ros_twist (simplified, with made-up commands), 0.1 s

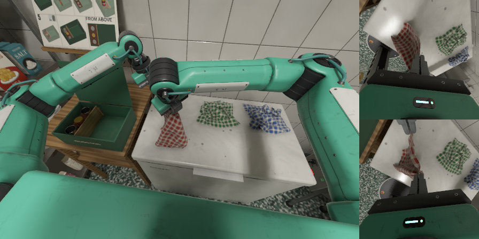R 474 89 272, 36 -1 -93, 66 -70 26, 2. L 558 168 273, 1 -34 -94, 64 -72 26, 2. Base. Head 9 52. Camera 131 13 657, 61 9 -79, 15 -99 0

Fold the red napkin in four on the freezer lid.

right_twist: {linear: {x: 0.052, y: 0.012, z: 0.067}, angular: {x: -0.15, y: -0.12, z: 0.51}}
right_gripper: {position: 0.003}
left_twist: {linear: {x: 0.008, y: 0.057, z: 0.062}, angular: {x: -0.18, y: -0.14, z: 0.51}}
left_gripper: {position: 0.003}
cmd_vel: {linear: {x: 0.000, y: 0.000}, angular: {z: 0.00}}
head: {pan: 0.00, tilt: 0.00}
